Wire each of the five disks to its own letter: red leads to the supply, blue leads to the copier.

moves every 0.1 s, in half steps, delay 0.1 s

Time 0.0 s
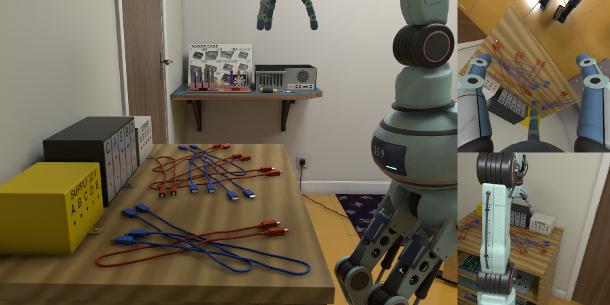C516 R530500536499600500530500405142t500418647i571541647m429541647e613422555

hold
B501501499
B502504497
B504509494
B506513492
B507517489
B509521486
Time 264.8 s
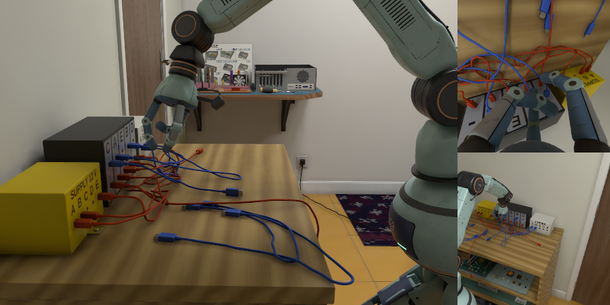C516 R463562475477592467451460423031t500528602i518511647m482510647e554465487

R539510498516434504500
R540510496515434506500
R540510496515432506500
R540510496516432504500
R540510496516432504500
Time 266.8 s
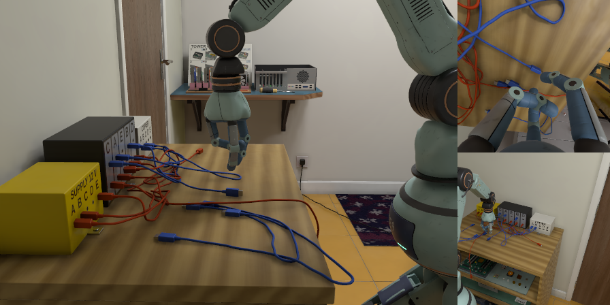C516 R496570473502600500596498472031t500528603i518511647m482510647e565457480

R488518504490500470500
R488518504491500469500
R489518502491500469500
R489520502491500469500
R488520504491502469500
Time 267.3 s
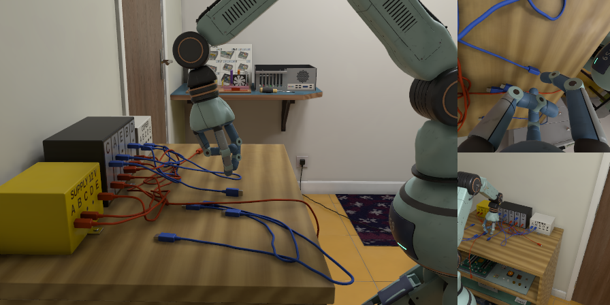C516 R494574474529596492592470473031t500528602i518511647m482510647e549468481

R490520505490502470500
R490520503490500470500
R491520501490500470500
R496528500493500474500
R500534500494500481500
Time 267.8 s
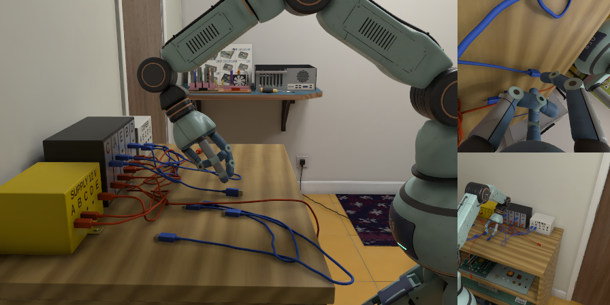C516 R492579474554582484579443477031t500528602i518511647m482510647e534486483

R507534498497500490500
R510530497
R508518497
R503506499
hold
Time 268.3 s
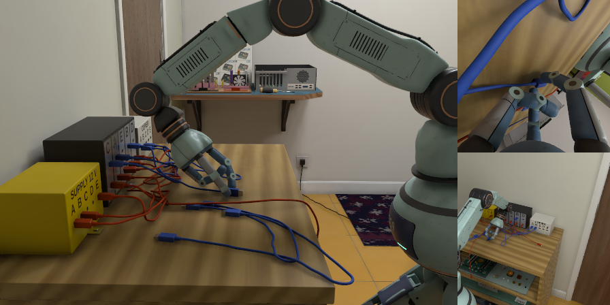C516 R493587474562576482573436478031t500528602i518511647m482510647e529495484

hold
Ri492495500m508496500
Ri483490491m517491491
Ri483490491m517491491
Ri484491489m516491489
Ri483494489m517494489
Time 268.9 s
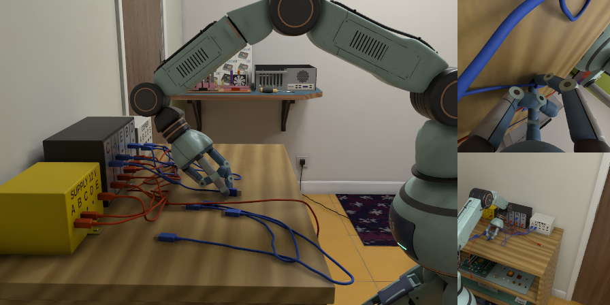C516 R493587474562577482574436478018t500528603i511503644m489504644e529495484

Ri482496489m518496489
Rt500500499
Rt500500498i482498490m518498490
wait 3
R500484500
R499468502500502500500
